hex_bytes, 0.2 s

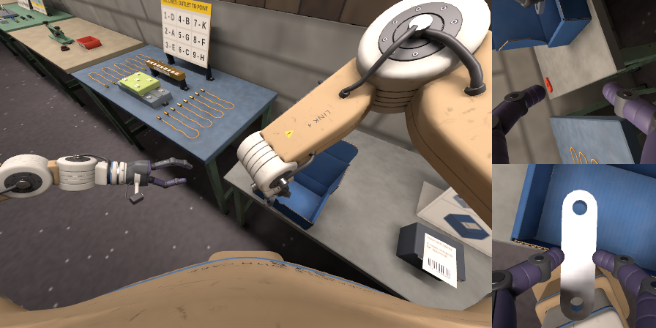R 88 495 249, 16 93 34, 90 0 -43, 25, tips 0 -17 144, 0 25 145. L -191 434 272, 82 49 30, -46 87 -17, 53, tips 0 35 146, 0 -35 147. Base. Head 0 54. Camera 1411, 0 81 58, 100 0 0

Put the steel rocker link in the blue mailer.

8B982D873800800800EB4800800800800800800800800800800800800936800800800800800800800800800800800
